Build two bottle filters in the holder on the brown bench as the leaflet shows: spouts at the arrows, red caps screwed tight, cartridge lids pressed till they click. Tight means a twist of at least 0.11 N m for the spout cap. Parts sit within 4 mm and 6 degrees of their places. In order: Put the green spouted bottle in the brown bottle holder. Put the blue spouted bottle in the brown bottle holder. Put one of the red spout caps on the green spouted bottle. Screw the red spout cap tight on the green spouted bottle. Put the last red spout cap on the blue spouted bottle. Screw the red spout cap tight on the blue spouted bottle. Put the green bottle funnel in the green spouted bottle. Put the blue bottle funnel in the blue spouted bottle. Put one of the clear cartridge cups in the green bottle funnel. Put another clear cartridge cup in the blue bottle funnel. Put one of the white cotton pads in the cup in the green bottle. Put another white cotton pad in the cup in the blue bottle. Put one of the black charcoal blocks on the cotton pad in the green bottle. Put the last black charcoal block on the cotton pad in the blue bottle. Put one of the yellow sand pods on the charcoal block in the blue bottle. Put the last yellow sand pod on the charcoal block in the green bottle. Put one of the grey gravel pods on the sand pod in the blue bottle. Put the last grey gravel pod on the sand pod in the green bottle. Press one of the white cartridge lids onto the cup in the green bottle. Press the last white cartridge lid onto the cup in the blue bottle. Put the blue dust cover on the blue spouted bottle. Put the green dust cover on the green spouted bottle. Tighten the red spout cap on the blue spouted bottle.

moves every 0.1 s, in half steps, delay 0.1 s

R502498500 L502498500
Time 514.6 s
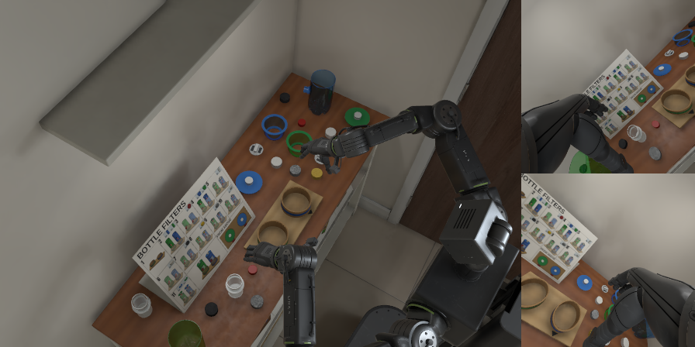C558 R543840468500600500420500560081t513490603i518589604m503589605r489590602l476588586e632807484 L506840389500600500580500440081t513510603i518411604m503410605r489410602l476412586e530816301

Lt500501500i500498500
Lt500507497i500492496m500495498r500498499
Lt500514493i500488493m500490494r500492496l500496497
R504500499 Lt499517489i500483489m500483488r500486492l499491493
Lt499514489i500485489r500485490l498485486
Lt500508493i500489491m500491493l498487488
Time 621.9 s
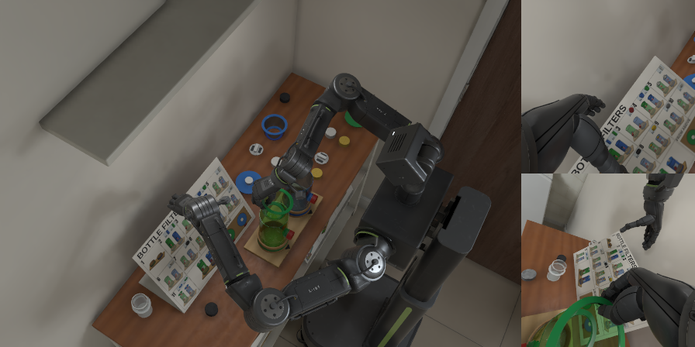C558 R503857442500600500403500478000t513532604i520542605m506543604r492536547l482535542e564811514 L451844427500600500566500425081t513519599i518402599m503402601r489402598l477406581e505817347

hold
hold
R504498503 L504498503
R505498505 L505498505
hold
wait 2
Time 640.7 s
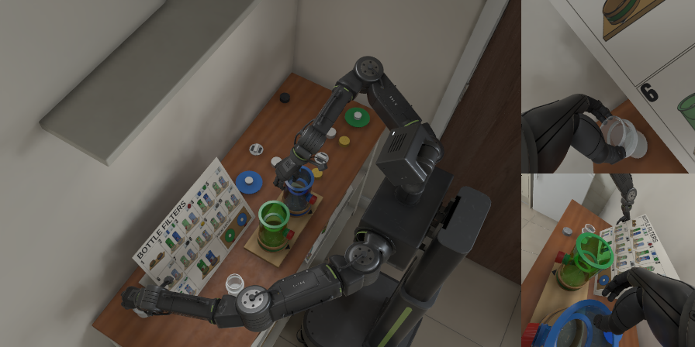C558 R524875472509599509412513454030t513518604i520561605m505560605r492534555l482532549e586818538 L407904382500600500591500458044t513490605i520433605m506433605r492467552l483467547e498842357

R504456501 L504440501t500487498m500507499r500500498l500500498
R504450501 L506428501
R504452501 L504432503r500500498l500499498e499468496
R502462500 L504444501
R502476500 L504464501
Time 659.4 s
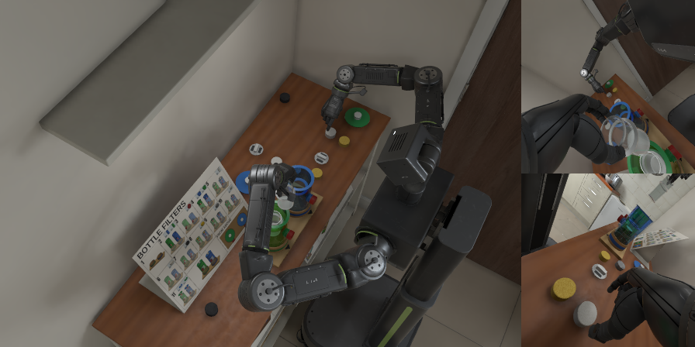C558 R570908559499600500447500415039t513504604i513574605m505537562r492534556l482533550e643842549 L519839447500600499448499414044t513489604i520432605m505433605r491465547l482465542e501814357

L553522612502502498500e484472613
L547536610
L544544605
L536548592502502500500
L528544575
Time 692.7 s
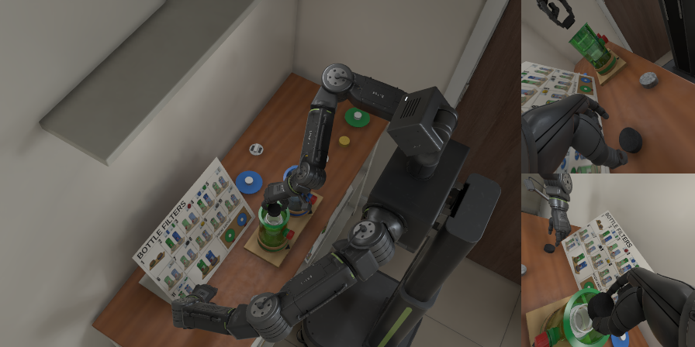C558 R511866443500600500400500504024t513514604i512563605m505538553r491535547l482534543e558798512 L461908382500600501458500409038t513496605i513426605m505464563r492466556l482467550e507823345

R505502505
R505502505
hold
hold
hold
R503510505 L504508501
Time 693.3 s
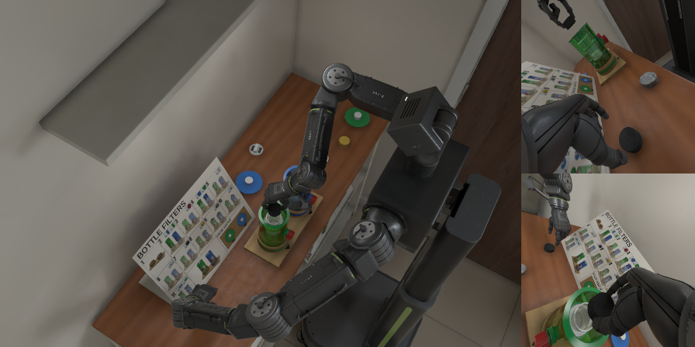C558 R512866444500600500400500504024t513514604i512563605m505538553r491535547l482534543e559799512 L461908382500600501458500409038t513496605i513426605m505464563r492466556l482467550e507823345

R503522506 L506522501498500500500t500497500i500503500
R503538506 L506538501t500495500i500505500m500500499r500500499l501500499
R503550505 L504548503t500498500i500502500m500499500r501500500l501500500
R504554501500498500500 L504554501r501500500
R504554501e495534489 L504552503r500500501
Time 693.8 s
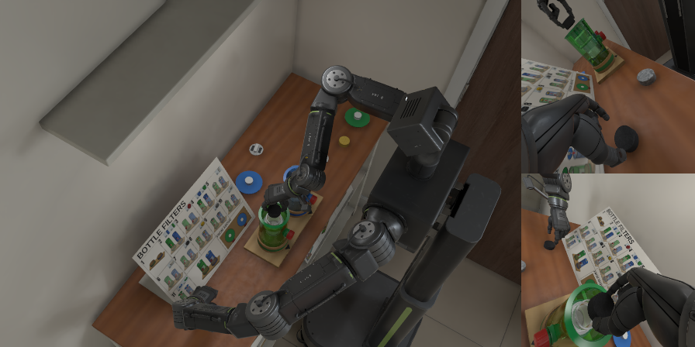C558 R512870445500600500400500504024t513514604i512563605m505538553r491535547l482534543e559802512 L461912382500600500458500409034t513492605i513429605m505464562r492466555l482467550e507826348

R504544501e495524489 L504544501r499500500
R504532501 L504532501m500501500
R504518501
R502508500500500500500
hold
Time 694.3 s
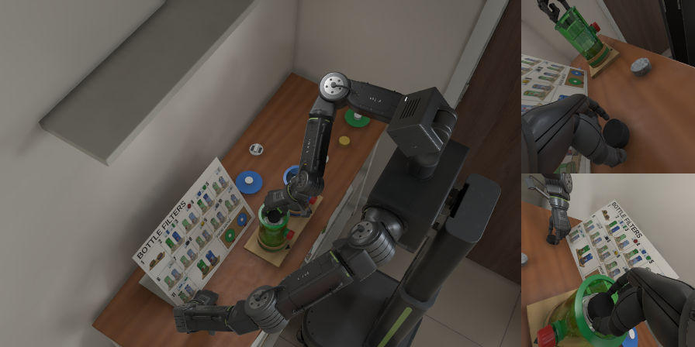C558 R512879445500600500400500503024t513514604i512563605m505538553r491535547l482534543e558807511 L461921382500600500458500409035t513493605i513428605m505464563r491466556l482467550e506832353

hold
hold
Rt499510499i501491499r500501500l500501500 Lt500498500i500503500
R504500501t500503500i501497500l500501500 Lt500496500i500505500
Rt500499500i500501500r500499500l500499500 Lt500496500i500505500
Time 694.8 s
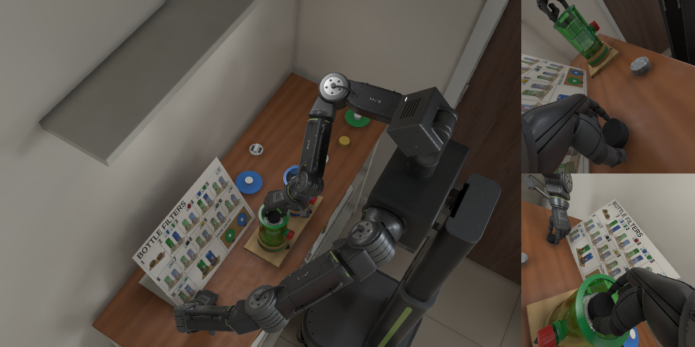C558 R512880445500600500400500503024t512514604i512564606m505538553r491535547l482535543e558807511 L461922382500600500458500409033t513492605i513430605m505464562r491466556l482467550e506833353

Rt501499500i500501500r500499500l500499500 Lt500496500i500505500
Rt501498500i500502500 Lt500496500i500505500
Rt500498500i500502500 Lt500496500i500505500
Rt500497500i500502500 Lt499500500i499500500
Rt500499500m500499503r500500502l501500501 Lt500496500i500504500l500500499
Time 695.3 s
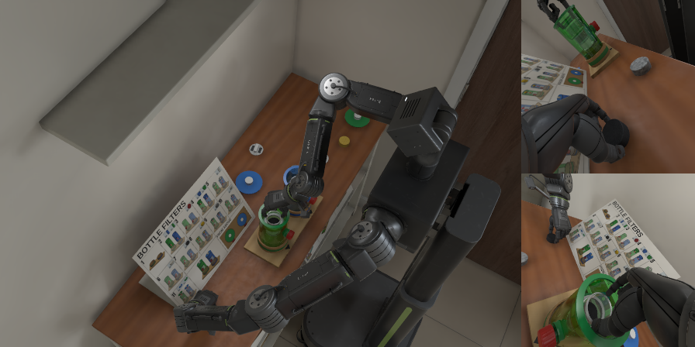C558 R512880445500600500400500503028t513512605i513567606m505538553r491535547l481534543e558807511 L461922382500600500458500409026t513488605i513436605m505464562r491466556l482467550e506833353

Lt501491499i501509499m500500498r500500498l500500498
Lt501488498i501512498m500500497
R504494501t500503500i500497500m500500508r500499507l500499506 L504496501i501511498r500500497l501500498
R504478501t500504500i500496500m500500507 L504480501t501487498i502514497m500500497l501500498
R504458501t501509499i501491499m500500503r500500503l500500503 L504460501m500500497r500500498
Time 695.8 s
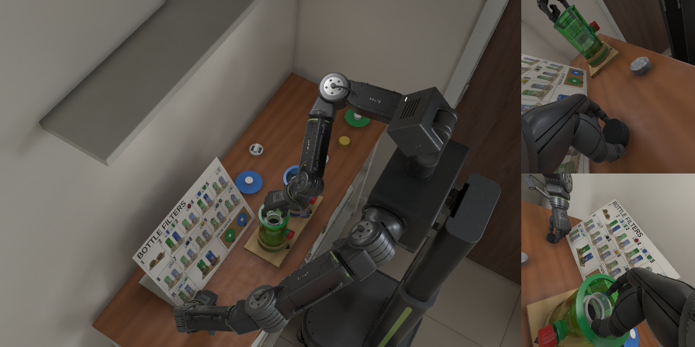C558 R512879445500600500400500503027t513512605i513566606m505537559r492534552l482533547e558807511 L461922382500600500458500409024t513486604i512437605m505464560r491466553l482467548e506833353

R502438500t501514498i501487498m500500497r500500498l501501498 L502440500r500500498l500500498e498454467
R502428500t500499500i500501500m500500501r500500501l501500501 L504430501i501513498m500500497r500500498l500500498
R502434500m500500502l500500501 L504434501
R504446501t499493501m500500502r500500502 L504446501m500500497r500500498l500499498
R504466501m500500501l500500501 L504464501
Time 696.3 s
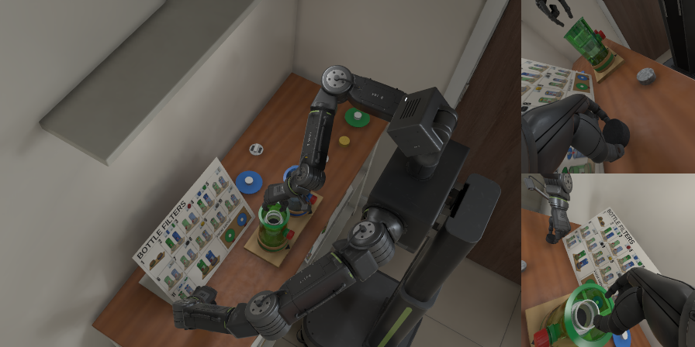C558 R512869445500600500400500503021t513516604i513562605m505537562r492533555l482533549e559801513 L461911382500600500458499409024t513487604i513437606m505464555r492467550l482467545e507825347

hold
Lm500499499r500499498l500499499
R502496500
hold
hold
R504498501
